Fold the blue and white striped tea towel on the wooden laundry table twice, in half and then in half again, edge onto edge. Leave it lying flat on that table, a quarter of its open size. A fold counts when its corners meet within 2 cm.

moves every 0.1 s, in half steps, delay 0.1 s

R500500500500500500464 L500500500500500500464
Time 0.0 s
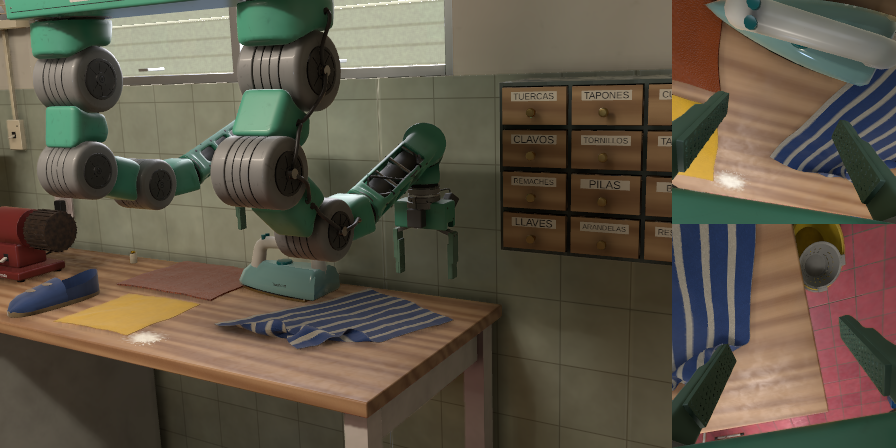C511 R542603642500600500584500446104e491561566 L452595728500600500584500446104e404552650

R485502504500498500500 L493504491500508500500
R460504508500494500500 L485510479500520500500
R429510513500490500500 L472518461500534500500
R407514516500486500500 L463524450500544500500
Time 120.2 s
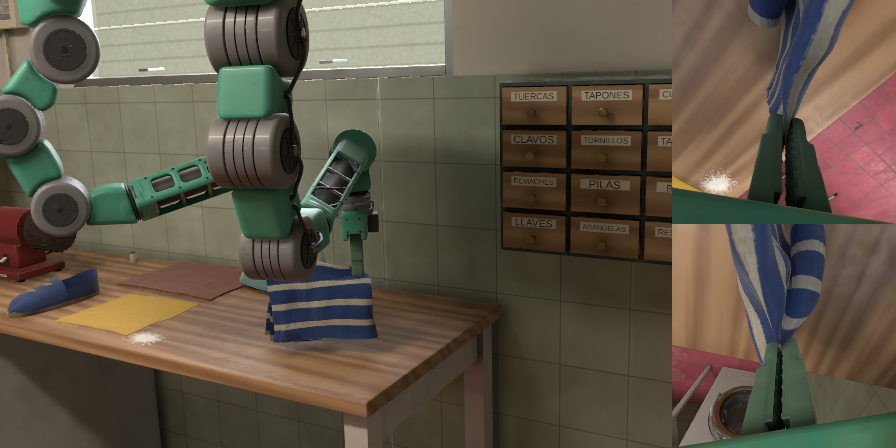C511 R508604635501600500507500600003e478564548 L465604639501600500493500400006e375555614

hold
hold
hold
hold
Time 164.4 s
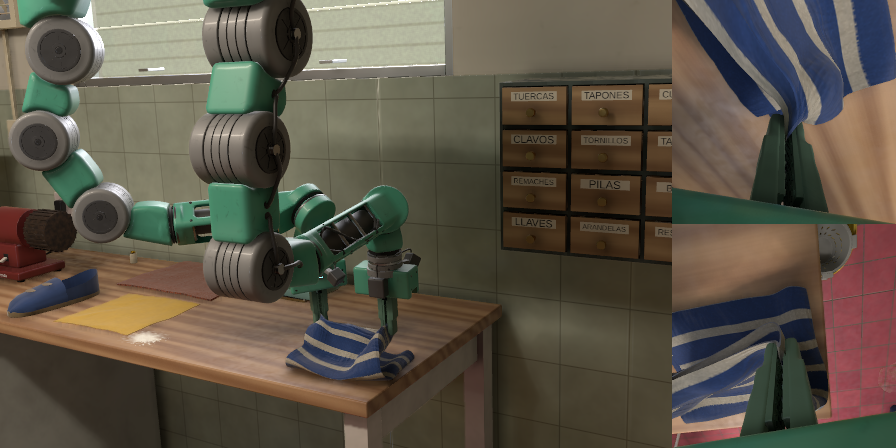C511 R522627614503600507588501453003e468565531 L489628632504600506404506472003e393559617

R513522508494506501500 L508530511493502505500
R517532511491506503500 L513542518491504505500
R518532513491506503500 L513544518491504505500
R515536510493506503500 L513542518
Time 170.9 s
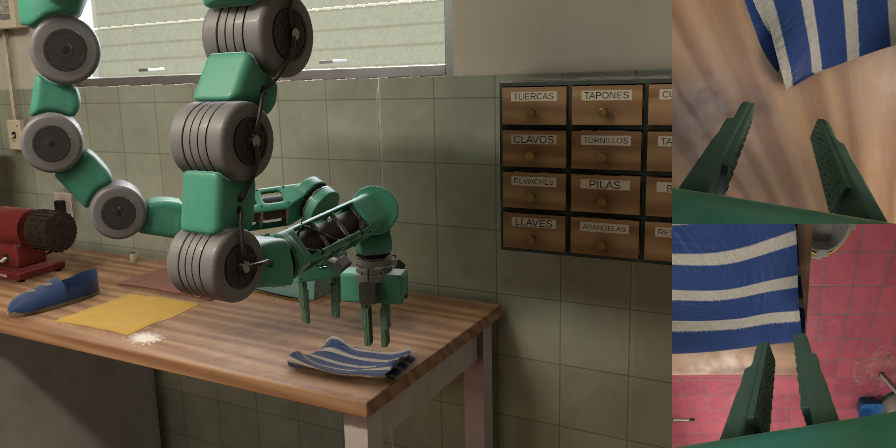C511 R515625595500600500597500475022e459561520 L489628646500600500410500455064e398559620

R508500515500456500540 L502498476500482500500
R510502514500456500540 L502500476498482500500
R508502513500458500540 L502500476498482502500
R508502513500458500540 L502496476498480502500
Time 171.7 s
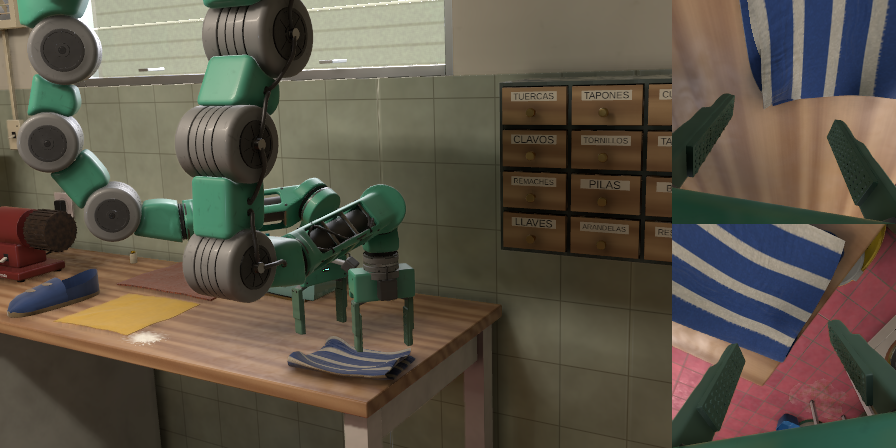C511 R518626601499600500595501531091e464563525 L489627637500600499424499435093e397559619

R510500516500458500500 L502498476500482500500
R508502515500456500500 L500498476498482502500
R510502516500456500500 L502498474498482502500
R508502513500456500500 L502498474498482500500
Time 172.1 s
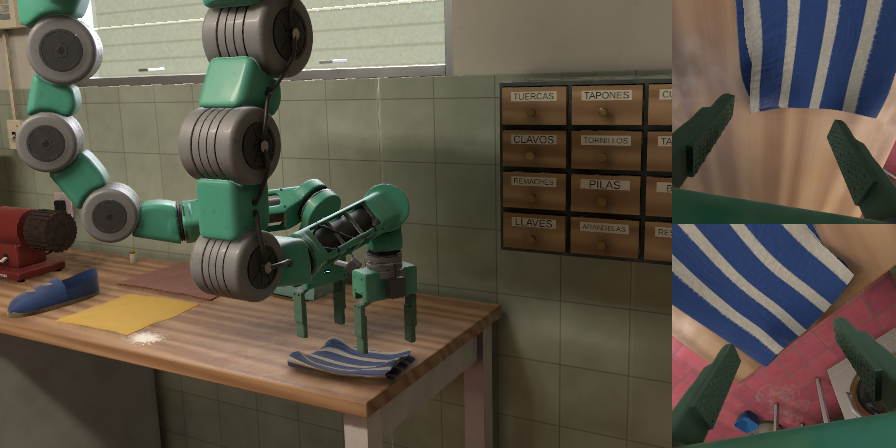C511 R520626604499600499583501556093e466564528 L489627633499600499432499427093e396559618

R508500513500458500500 L502500474500482500500
R506504513500458500500 L499502478500482500500
R506508513500458500500 L501504480500482500500
R505522509500468502500 L500520484500486500500
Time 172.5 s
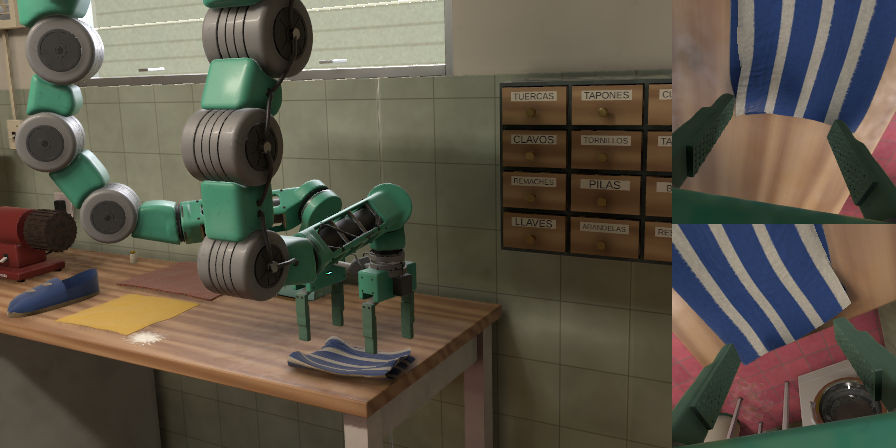C511 R522626606499600499564501577093e467564530 L490627628500600499441499419093e396560618

R505536509500482500500 L500534488
R503538505500492500500 L501538494500496500500
R500532502 L500532498
R500524500500500500500 L500526500
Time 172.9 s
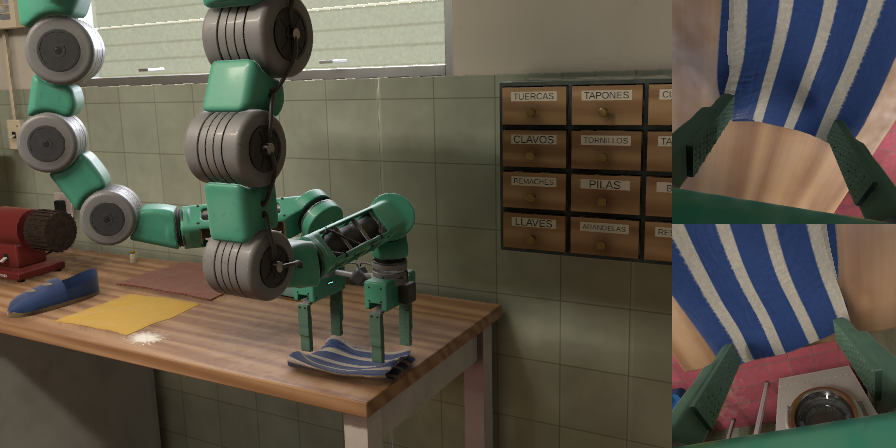C511 R522632608499600498554502584093e468565531 L490632626499600499446499416093e396561617

R502524500 L500524500
R500524500 L500524500
R500524500 L502522500
L500514500
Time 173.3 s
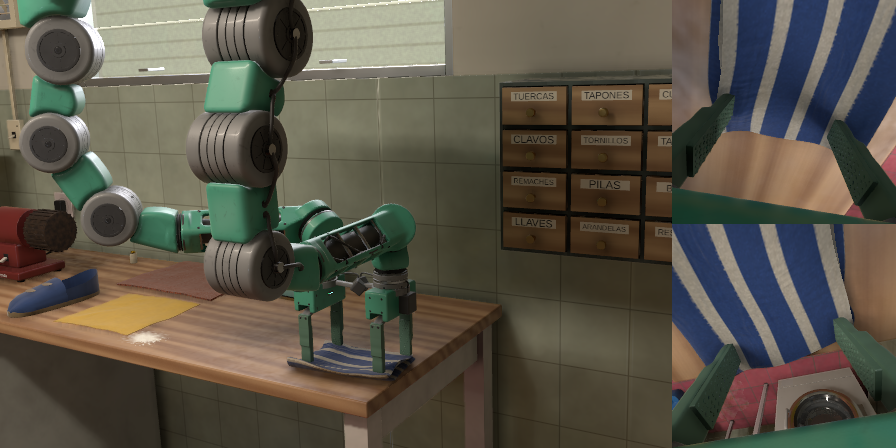C511 R522637608499600498554502584093e469565532 L490637626500600499446498416093e397561618

R500506500
L496506499
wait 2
R492506501 L489506504
R485506506 L483506507
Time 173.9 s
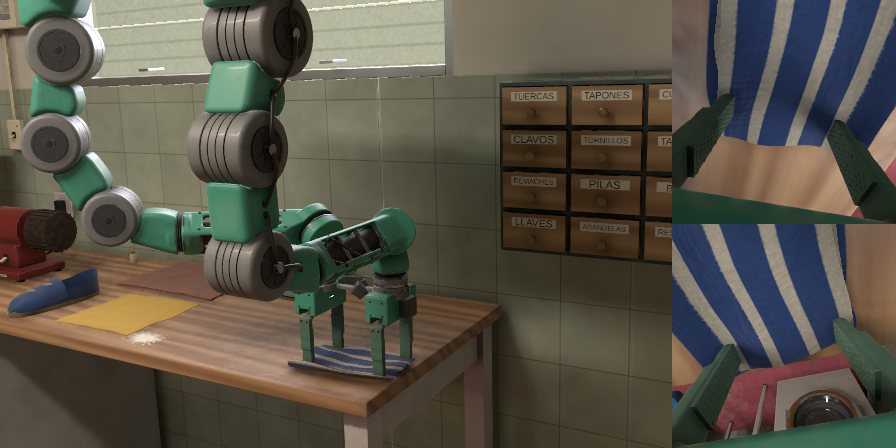C511 R523638608499600499554501584092e468565532 L490637626500600499446499416092e396561617

R478506509 L478506513
R474506512 L474506514
R474506510 L474506512
R476502509 L474504510
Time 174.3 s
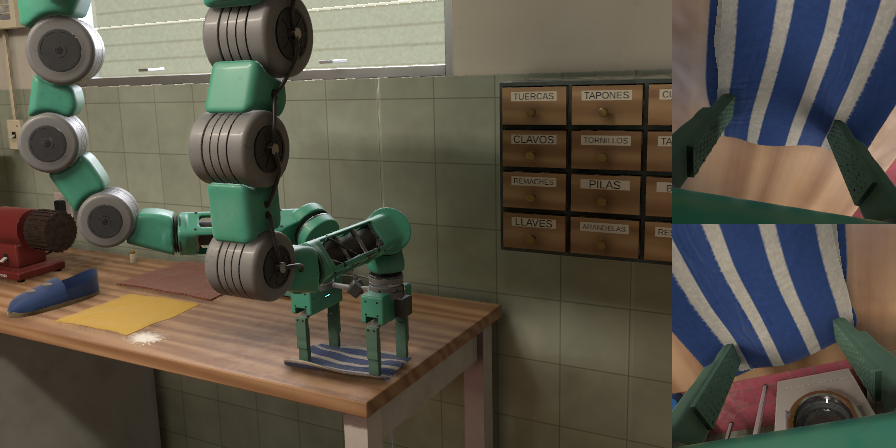C511 R520638610500600499554501584093e469565531 L487637628500600499446499416092e393561617

R483486506 L481488507
R490468502 L487468506
R496448499 L498448516
R502438500 L505440531
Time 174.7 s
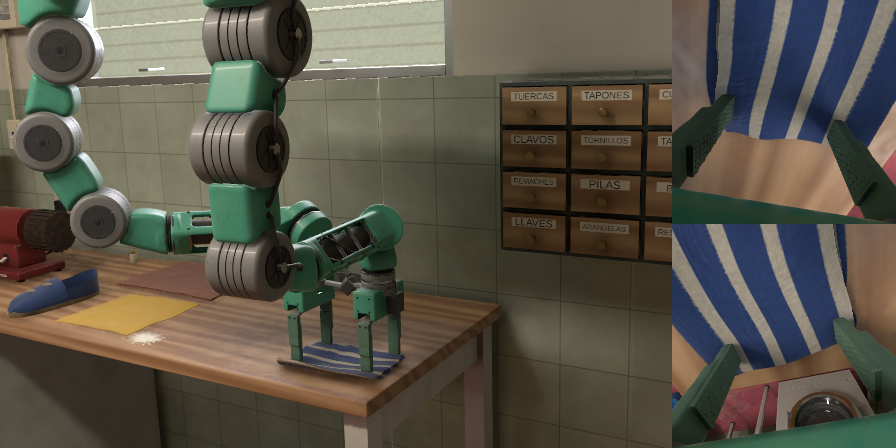C511 R517634611499600499554502584093e469565531 L484634630500600499446499416093e391561617

R500450500 L503458557
R500466500 L504476578502500500500
R498480500 L505490586
R500482500 L504494578
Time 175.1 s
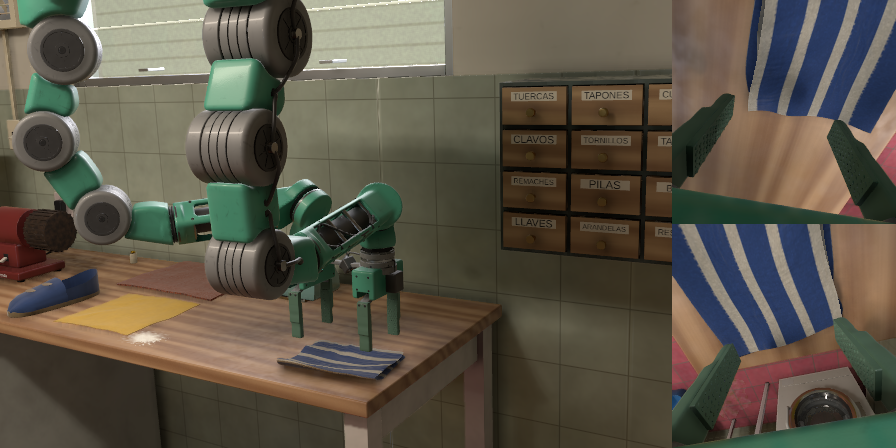C511 R517626611499600498554502584093e469564531 L485627641500600499446499416093e394560619

R500486500 L505496563502500498500
R500490500 L503496549
L502498527
R500498500 L500498512
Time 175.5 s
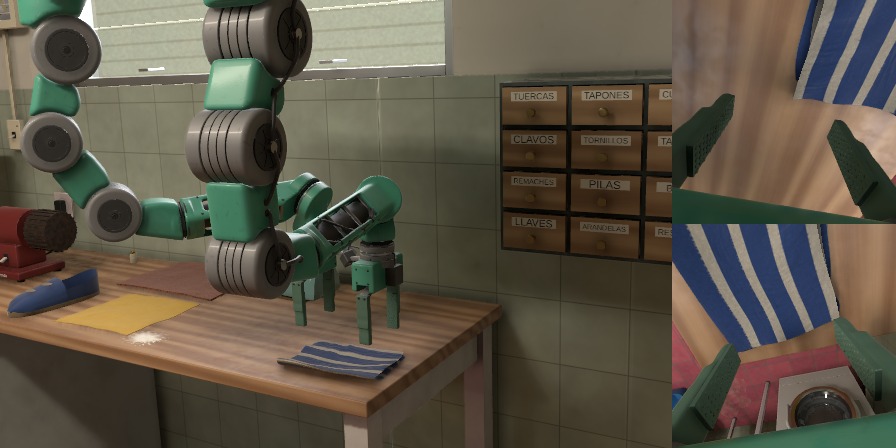C511 R517623611499600498554502584093e469564531 L486626652501600500446500416093e396560621

hold
hold
hold
L506520503500500500477
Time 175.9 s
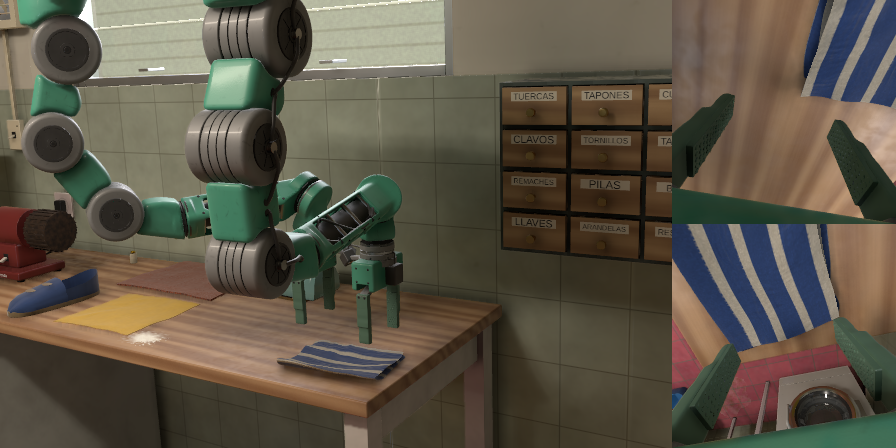C511 R517623611499600498554502584093e469564531 L486626653501600500446500416093e396560621

L511540506
L513556508
L513552508
L507544505
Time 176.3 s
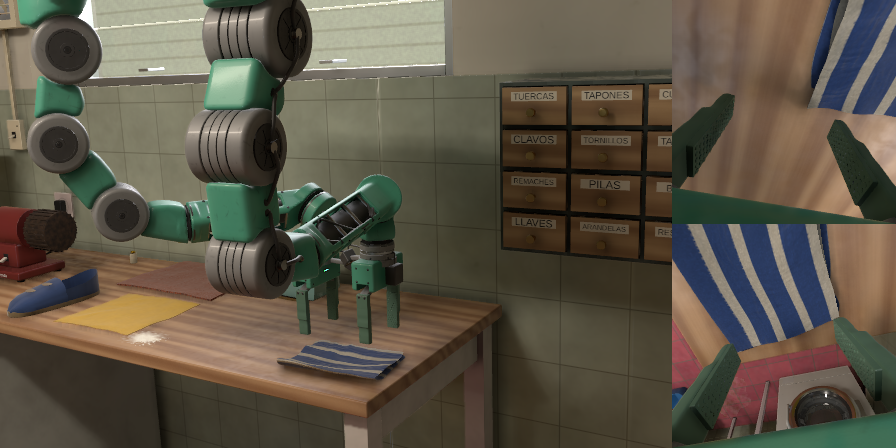C511 R517623611499600498554502584093e469564531 L488634654500600500446500416087e399560622

L504532503
L500522500
L500518500
L504512499
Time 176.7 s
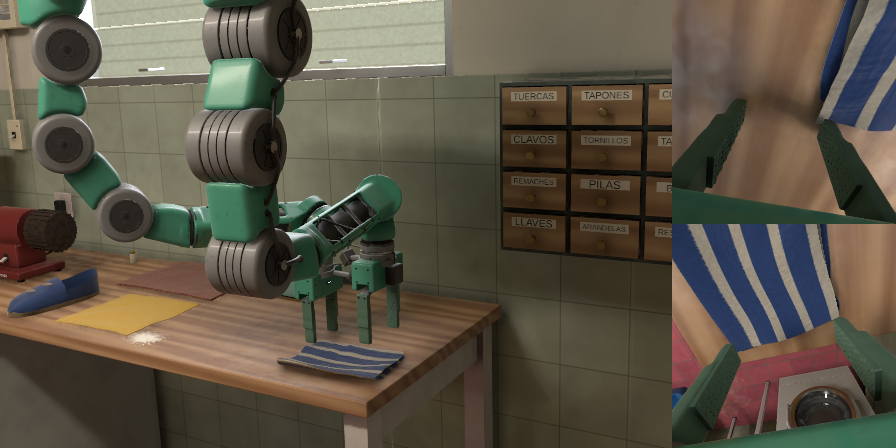C511 R517623611499600498554502584093e469564531 L488639654501600500446500416069e400561622

L510506498
L513506496
L513506494
L513506494
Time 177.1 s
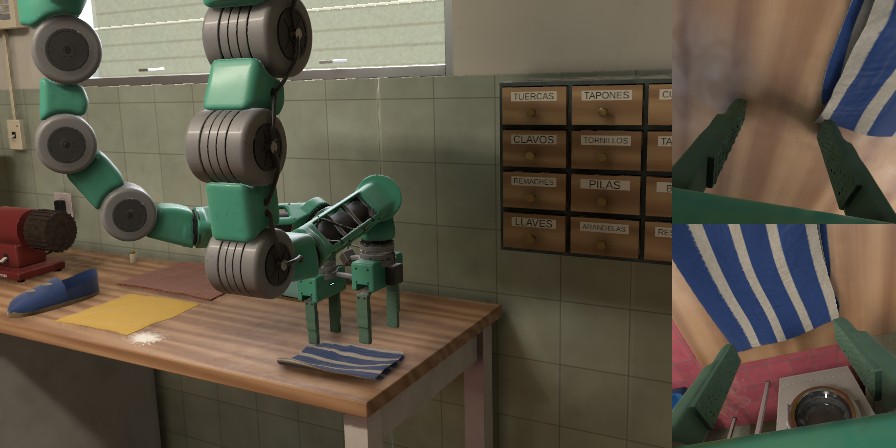C511 R517623611499600498554502584093e469564531 L491639654500600499446500416069e402560623

L511506496
L509506497
L503502496
L498490498
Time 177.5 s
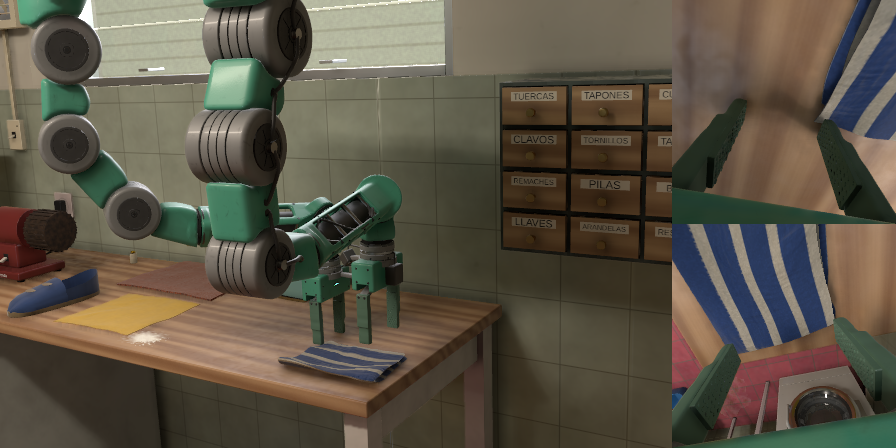C511 R517623611499600498554502584093e469564531 L492639653500600499446500416069e404560623

L496474499
L491456503
L485446506
L483448506
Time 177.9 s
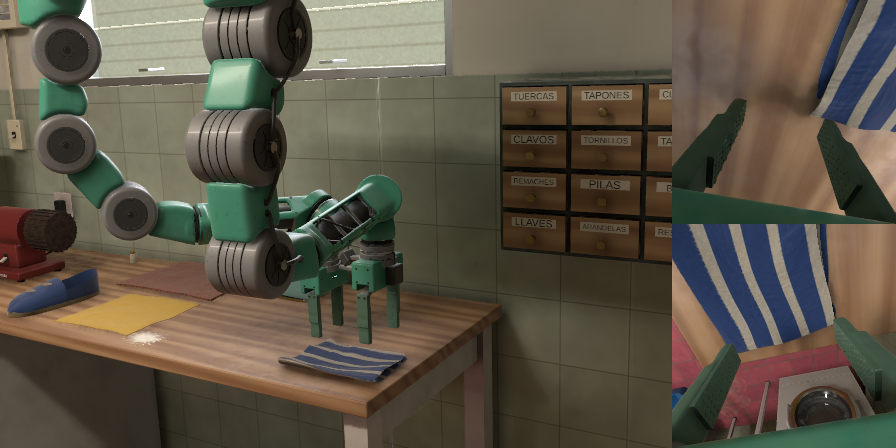C511 R517623611499600498554502584093e469564531 L491633654501600500446500416070e401560622

Re500502500 L485458504e486490496
L491474503
hold
hold
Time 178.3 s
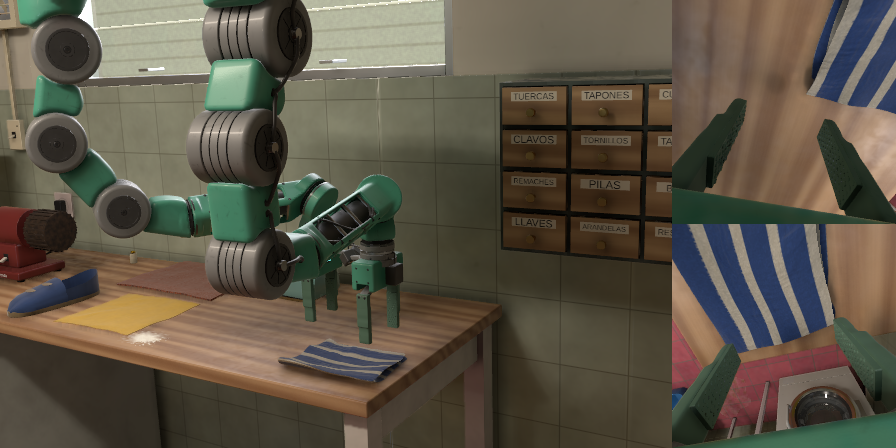C511 R517623611499600498554502584093e469564531 L489627654501600500446500416070e399558622

hold
R503506496 L524504491
R507514493 L549508483
R512520490 L577512473
R514524490 L586516469
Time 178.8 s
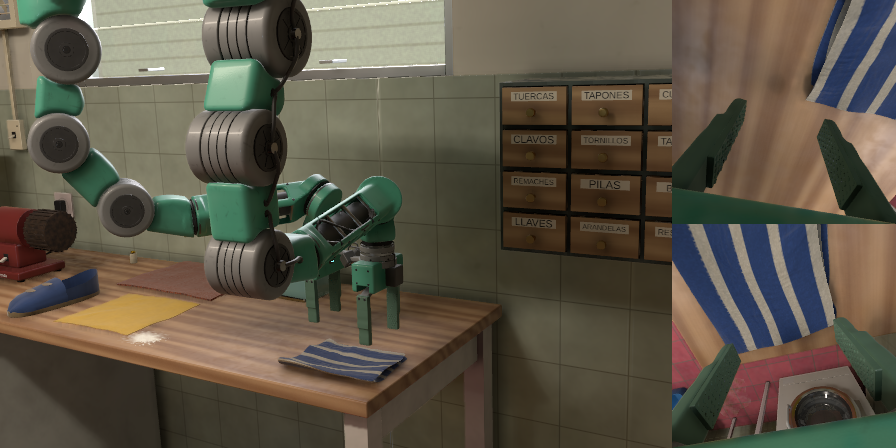C511 R518624610499600498554502584093e469564531 L494628652501600500446500416070e406557623

R512532490 L579524470
R512540490 L566532476
R509542491 L541536484
R505540495 L517534493
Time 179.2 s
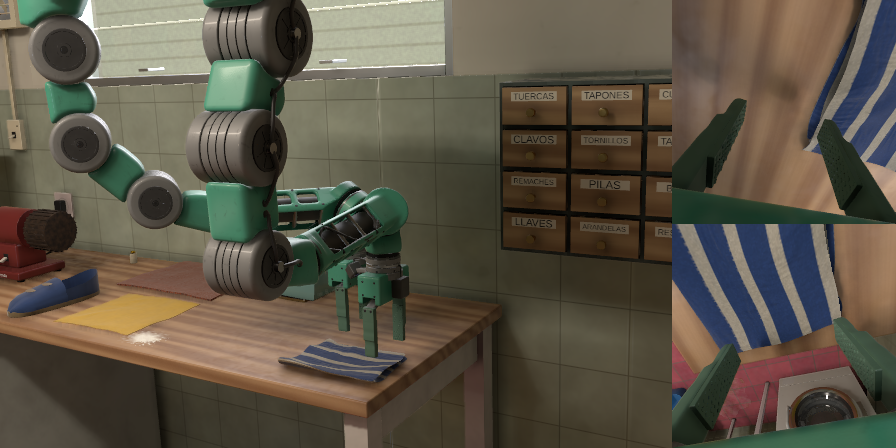C511 R520631608499600498554502584093e468565531 L508633647500600500446500416070e418554625

R502530498 L503528496
R500524498 L498522498
R500518500 L500512498
R500514500 L496508497
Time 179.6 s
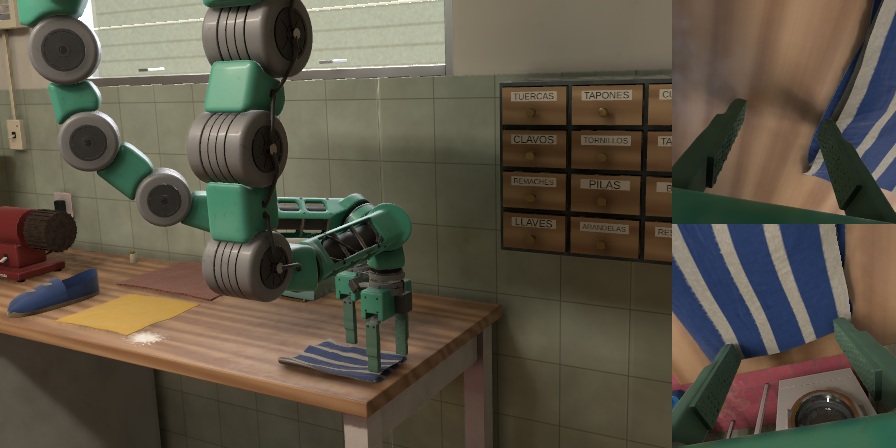C511 R521636608499600498554502584093e468565531 L509638646501600500446500416070e419555625

R500512500 L496508497
R500508500 L498510498
hold
hold
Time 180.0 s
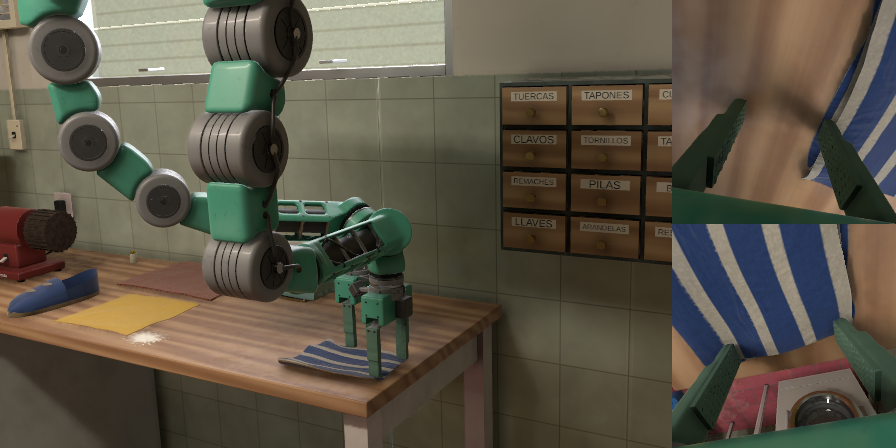C511 R521638608499600499554501584092e468565531 L509639646501600500446500416069e419555625

R498506498
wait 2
R498508498
L496502501
L493502503
L489502506
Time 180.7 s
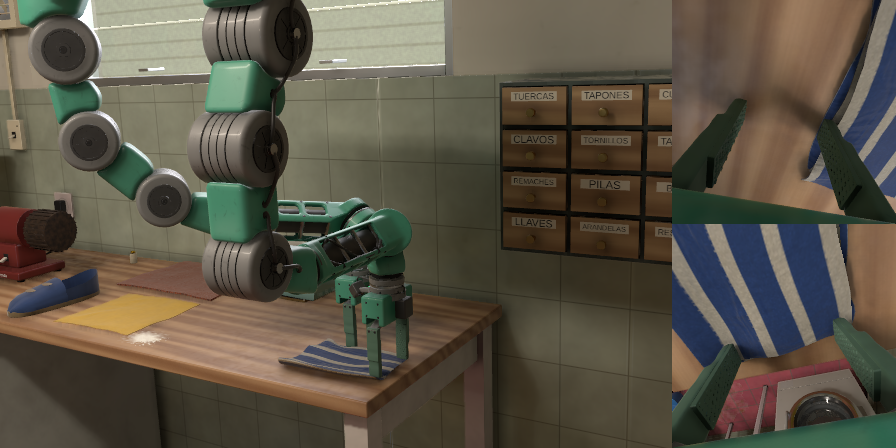C511 R521638608500600499554501584092e468565531 L509639646501600500446500416069e419555625

L487502508
L487502508
L487502508
L487502508
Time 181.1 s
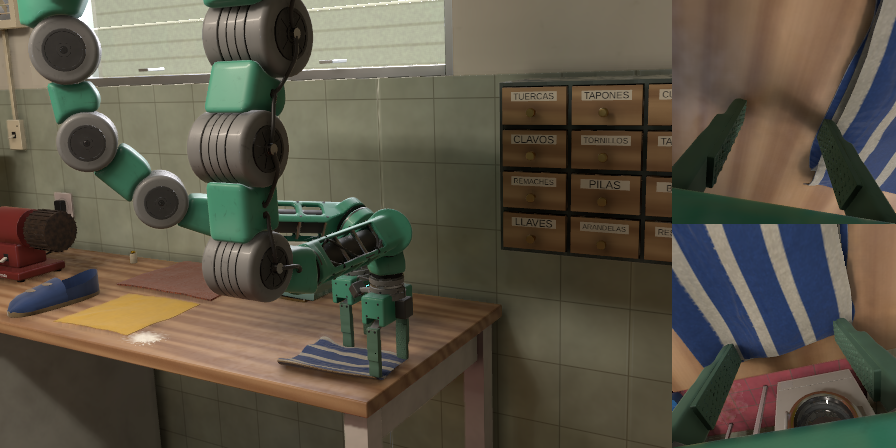C511 R521638608499600500554501584092e468565531 L507639647501600500446500416069e417556625

hold
hold
hold
hold
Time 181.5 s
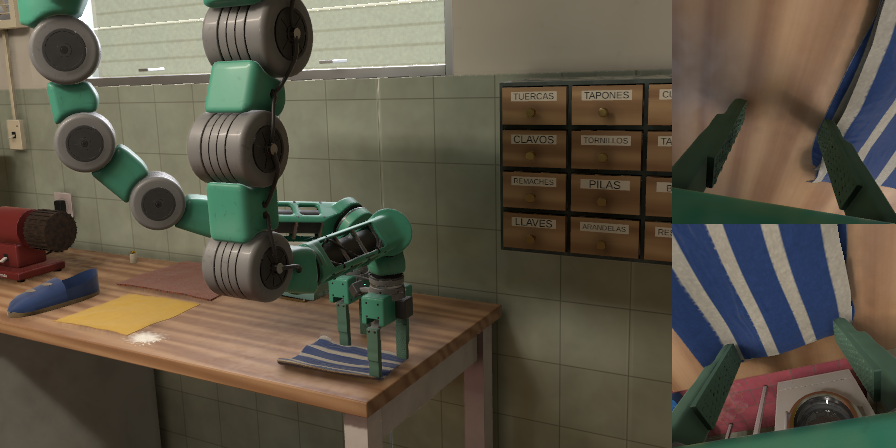C511 R521638608499600500554501584092e468565531 L506639648501600500446500416069e416556625

hold
L497484506
L494464511
L473448518
L451446519
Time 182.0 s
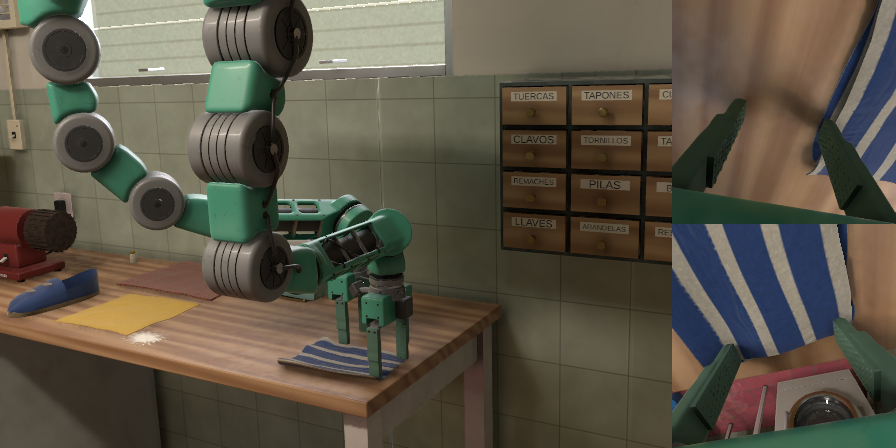C511 R521638608500600500554501584092e468565531 L505635649501600500446500416070e414556625

L425460517
L419472516
L427484513
L444488510
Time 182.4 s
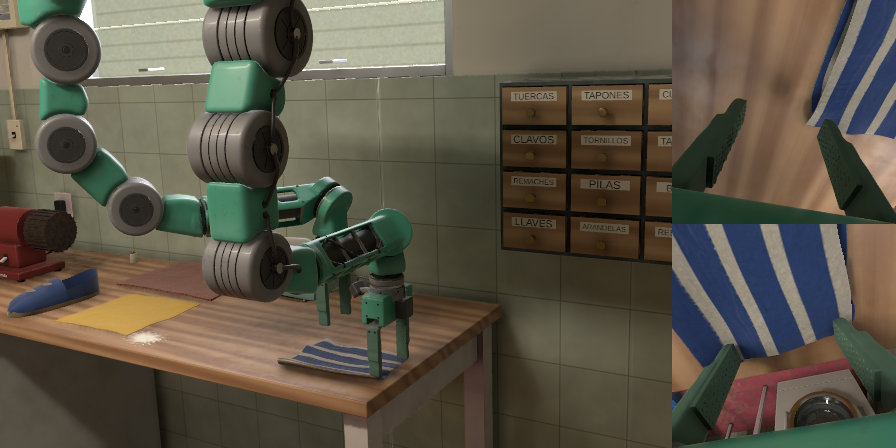C511 R521638608499600500554501584092e468565531 L492628653501600500446501416070e401559622

L469494505
hold
L498500502
hold
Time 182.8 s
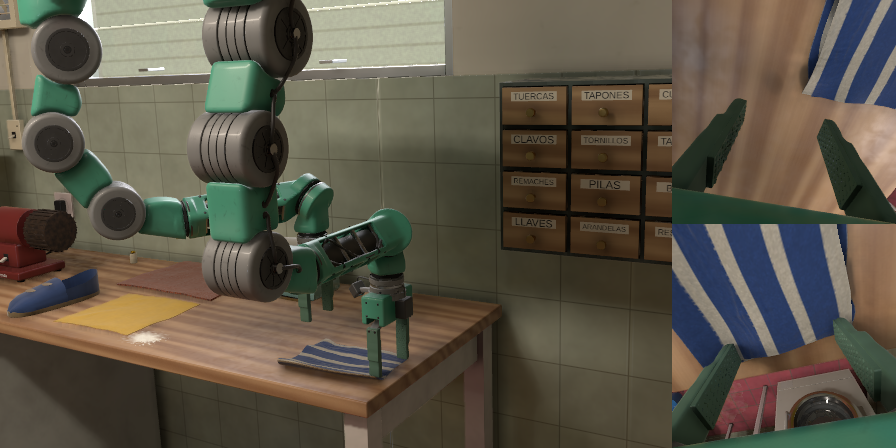C511 R521638608500600500554501584092e468565531 L487627654501600500446500416070e397559621

hold
L519504495
L542508488
L569510482
L580514480
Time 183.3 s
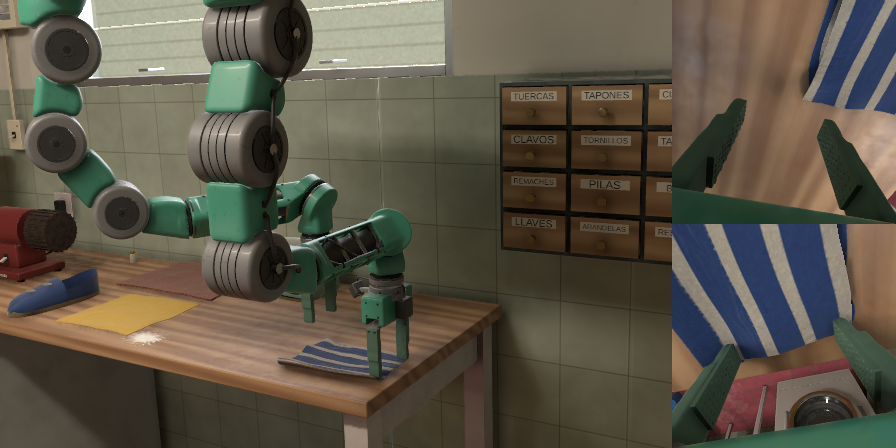C511 R521638608500600500554501584092e468565531 L491628652501600500446500416070e403558622

L580522480
L572530481
L547534487
L524534491
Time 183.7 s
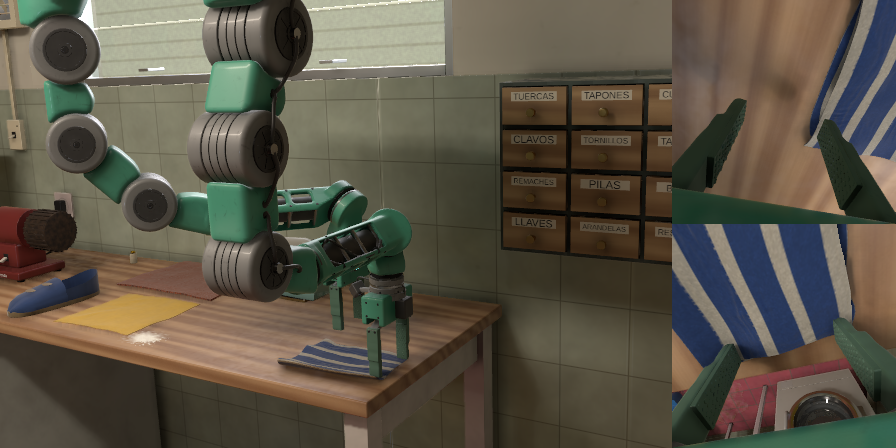C511 R521638608500600500554501584092e468565531 L506632649500600500446500416070e416555625

L505532497
L498526498
L498516498
L496510497
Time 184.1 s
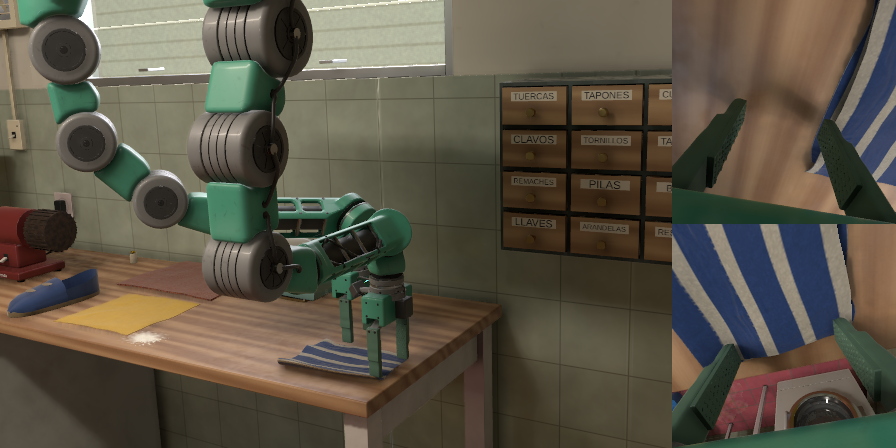C511 R521638608500600500554501584092e468565531 L507637648500600500446500416070e417556625

L497508495
L496508497
L494506501
L491504505
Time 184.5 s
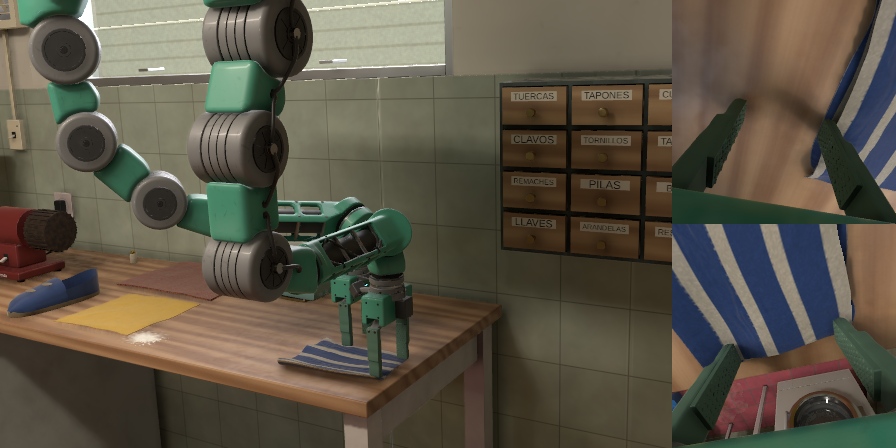C511 R521638608500600500554501584092e468565531 L507639647501600500446500416069e417556624

L487504508
L487502508
L489502506
L493500505
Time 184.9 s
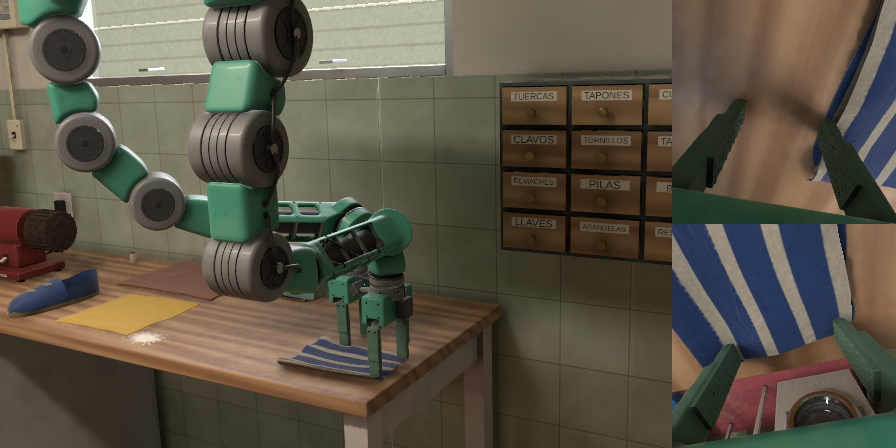C511 R521638608500600500554501584092e468565531 L505639648501600500446500416069e415556625

L495492509502500500500
L494486515
L487490518
L483498518502500498500
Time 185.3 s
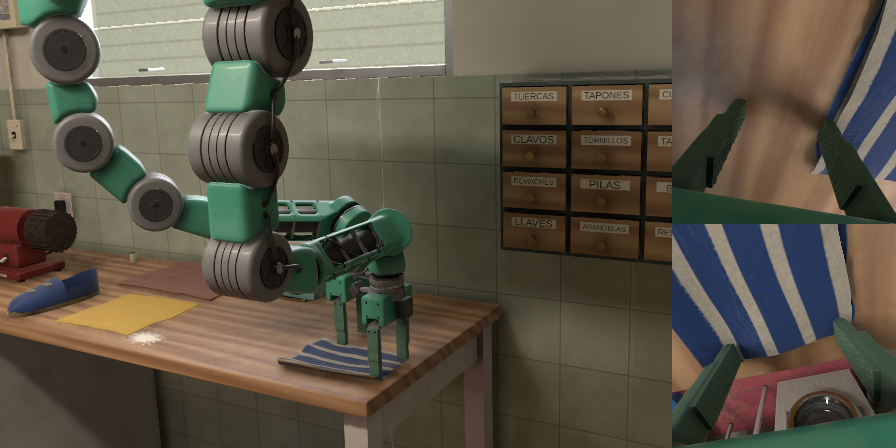C511 R521638608500600500554501584092e468565531 L504638650501600500446501416070e414557625

L482510509
L489514504
L498512502
L498508502
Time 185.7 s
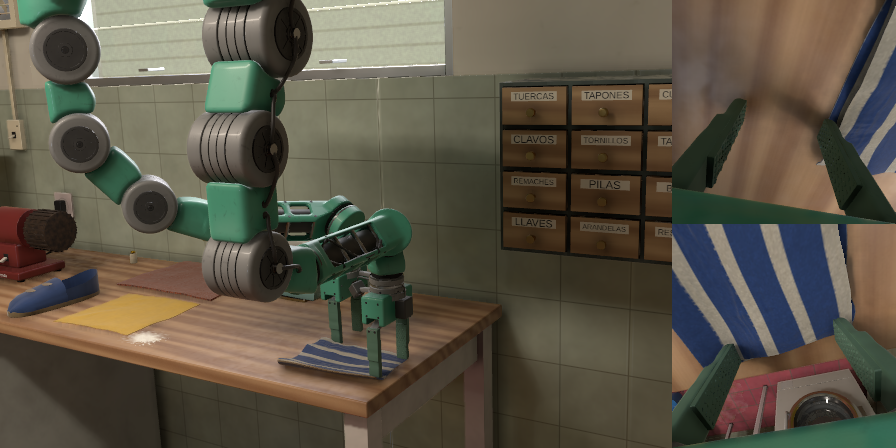C511 R521638608500600500554501584092e468565531 L502639652501600501446502416070e412558625

L493506503
L489506506
L484506510
L482506509
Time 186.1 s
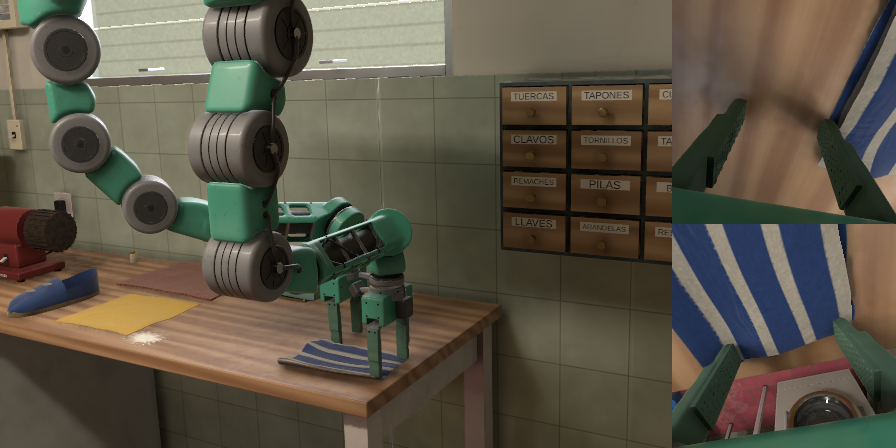C511 R521638608500600500554501584092e468565531 L501639653502600501446501416069e411558625

L485504506
L489502504
L493490505500502502500
L495474507
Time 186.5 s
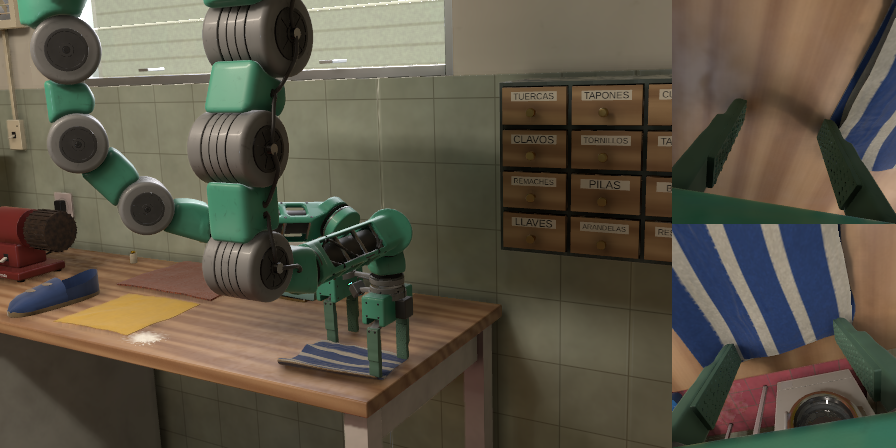C511 R521638608500600500554501584092e468565531 L499639654502600501446501416069e410558625

L485454508
L469446503
L451454501500500502500
L444468496
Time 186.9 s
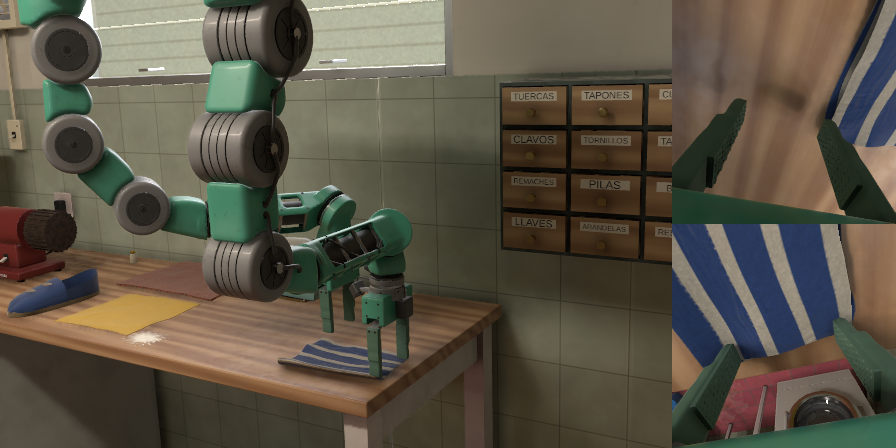C511 R521638608500600500554501584092e468565531 L495631655501600500446501416070e405558623

L448480496
L456486495
L474492498
hold
